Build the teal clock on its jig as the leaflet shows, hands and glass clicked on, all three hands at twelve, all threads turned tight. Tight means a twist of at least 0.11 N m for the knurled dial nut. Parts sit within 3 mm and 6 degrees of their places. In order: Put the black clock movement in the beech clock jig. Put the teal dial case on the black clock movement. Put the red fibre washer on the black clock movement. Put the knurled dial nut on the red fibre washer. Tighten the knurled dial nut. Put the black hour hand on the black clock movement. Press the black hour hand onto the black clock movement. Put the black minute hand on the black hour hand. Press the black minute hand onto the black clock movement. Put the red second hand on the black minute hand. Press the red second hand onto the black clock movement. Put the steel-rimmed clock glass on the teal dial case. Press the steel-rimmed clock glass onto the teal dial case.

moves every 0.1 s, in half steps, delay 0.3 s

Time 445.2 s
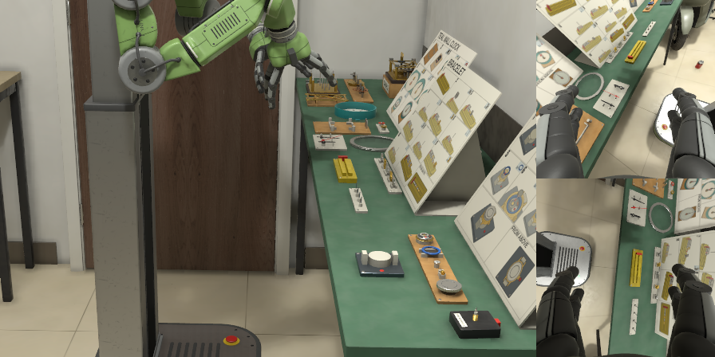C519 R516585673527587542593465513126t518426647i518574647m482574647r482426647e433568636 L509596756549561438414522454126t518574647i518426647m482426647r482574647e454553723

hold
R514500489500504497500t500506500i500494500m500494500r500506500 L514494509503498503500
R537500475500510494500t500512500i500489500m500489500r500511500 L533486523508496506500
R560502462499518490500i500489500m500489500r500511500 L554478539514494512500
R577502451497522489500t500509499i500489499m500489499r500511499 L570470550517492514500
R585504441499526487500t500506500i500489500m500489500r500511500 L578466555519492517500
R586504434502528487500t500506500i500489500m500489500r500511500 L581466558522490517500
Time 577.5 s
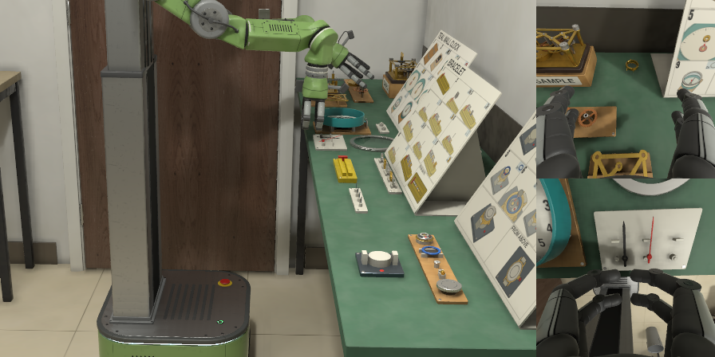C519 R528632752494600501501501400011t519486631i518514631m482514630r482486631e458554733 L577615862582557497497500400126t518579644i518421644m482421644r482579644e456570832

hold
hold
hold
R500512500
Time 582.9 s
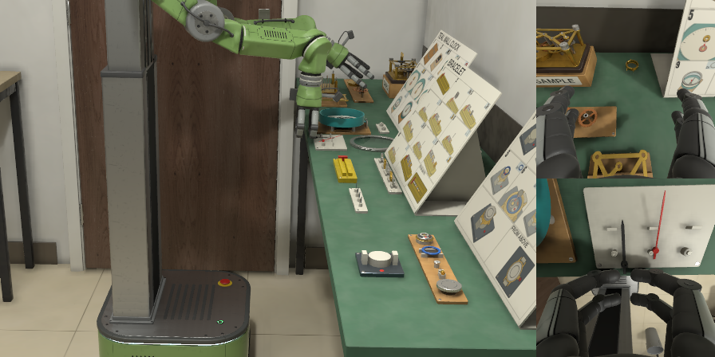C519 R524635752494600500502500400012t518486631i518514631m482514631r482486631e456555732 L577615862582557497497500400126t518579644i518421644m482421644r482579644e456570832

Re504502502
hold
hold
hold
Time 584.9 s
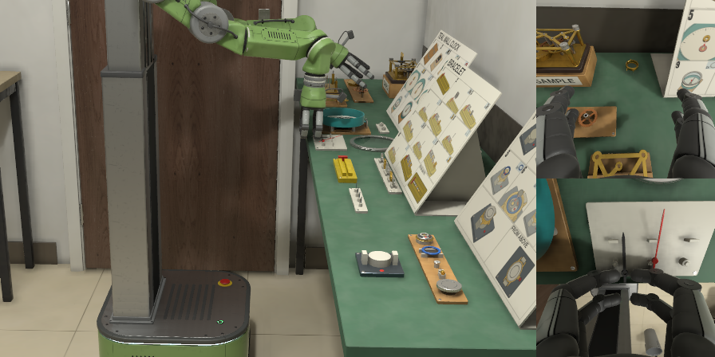C519 R527637752495600500502500400007t518489631i518512631m482512631r482488631e458557733 L577615862582557497497500400126t518579644i518421644m482421644r482579644e456570832

Rt500501498i500495497m500497498r500504498
Rt500503497i500494496m500496497r500504497
Ri500494497r500505497
hold
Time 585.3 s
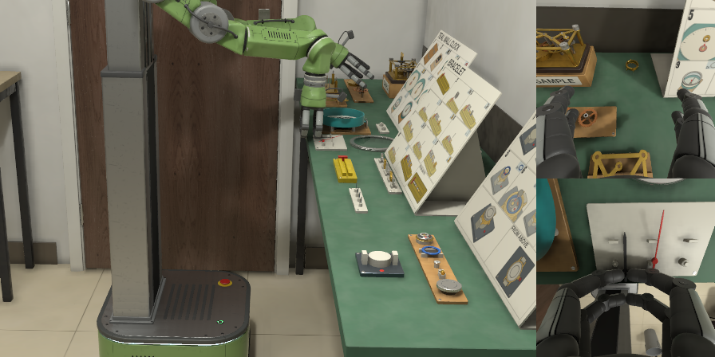C519 R527637752495600500502500400003t518490631i518509631m482507631r482493631e458557733 L577615862582557497497500400126t518579644i518421644m482421644r482579644e456570832

Rr500504498
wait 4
R500502500
hold
hold
hold
R497474500
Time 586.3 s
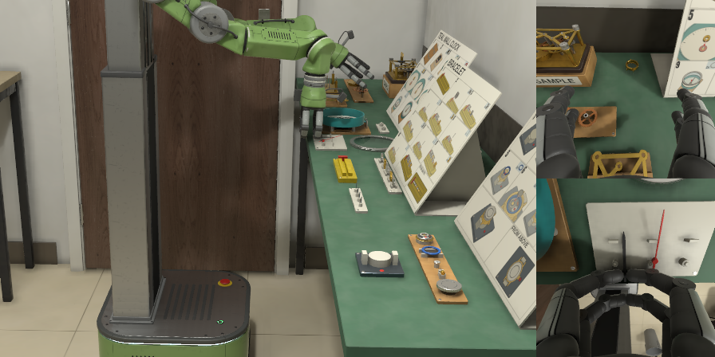C519 R527637753495600500502500400003t518490630i518509631m482506630r482494630e458557733 L577615862582557497497500400126t518579644i518421644m482421644r482579644e456570832

R500446506
R515434527
R530440549499500499500
R545458570500500497500
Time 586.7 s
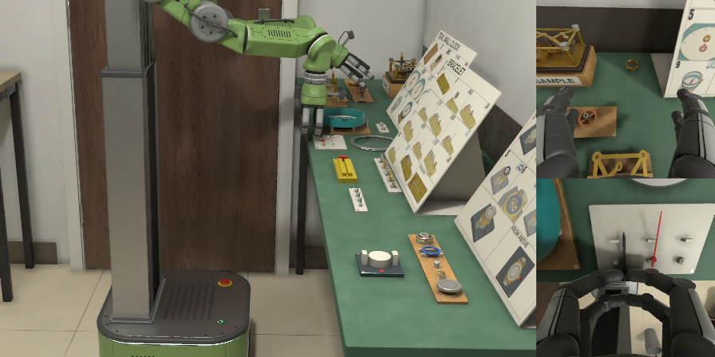C519 R528630754495600500502500400003t518490630i518509631m482506630r482494630e457555733 L577615862582557497497500400126t518579644i518421644m482421644r482579644e456570832

R551482582500502497500
R552496583502502496500
R548500576502502496500
R540504564502502496500
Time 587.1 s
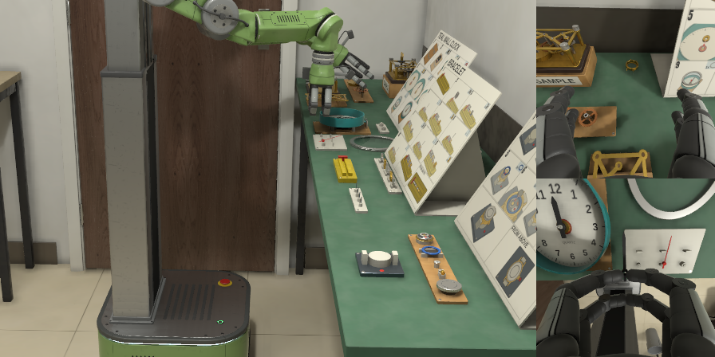C519 R536623766497600499502499400003t518490630i518509631m482506630r482494630e467551738 L577615862582557497497500400126t518579644i518421644m482421644r482579644e456570832

R530506552502500496500
R521514533502500496500
R511518517
R503514506
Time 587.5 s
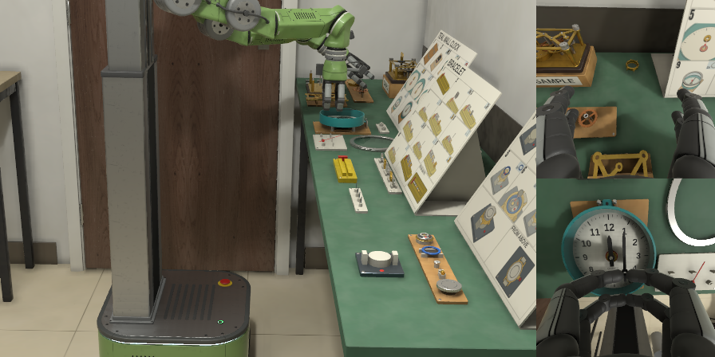C519 R545624781499600499501499400003t518490630i518509631m482506630r482494630e478550745 L577615863582557497497500400126t518579644i518421644m482421644r482579644e456570832

hold
R499500499
hold
hold
